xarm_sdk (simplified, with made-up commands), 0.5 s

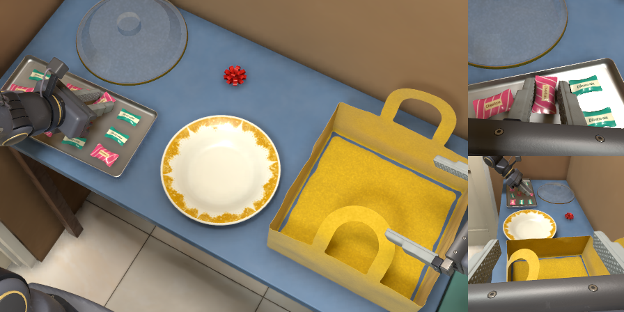R 502 -232 289, 8 93 -37, 99 -1 17, 110. L 458 345 29, 73 -11 -68, -15 -99 0, 27. Camera 98 -222 1124, 34 25 -91, 58 -81 0
right.set_servo_cartesian([502.4, -231.8, 289.0, 155.0, -66.1, 112.4])
right.set_gripper_position(850)
left.set_servo_cartesian([457.9, 344.6, 29.4, -179.9, -47.3, -8.5])
left.set_gripper_position(211)

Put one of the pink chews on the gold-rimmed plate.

right.set_servo_cartesian([502.0, -231.8, 289.2, 154.8, -66.1, 112.5])
left.set_servo_cartesian([465.6, 281.1, 69.4, -180.3, -47.5, -10.5])
left.set_gripper_position(201)
